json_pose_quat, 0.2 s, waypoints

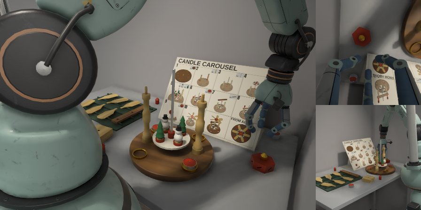R 440 -248 99, 0 7 -100, 32 95 6, 37, tips 0 -27 147, 23 13 147, -23 13 147. Base. Camera -165 -273 399, 77 50 -40, 55 -83 1
{"arm": {"position": [0.440, -0.248, 0.099], "rotation": [0.004, -0.162, -0.986, -0.034], "gripper": 0.037, "thumb": [0.000, -0.027, 0.147], "index": [0.023, 0.013, 0.147], "middle": [-0.023, 0.013, 0.147]}, "base": [0.000, 0.000, 0.000]}

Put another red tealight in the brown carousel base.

{"arm": {"position": [0.448, -0.278, 0.088], "rotation": [0.000, -0.032, -0.999, -0.042], "gripper": 0.038, "index": [0.024, 0.014, 0.147], "middle": [-0.024, 0.013, 0.147]}}
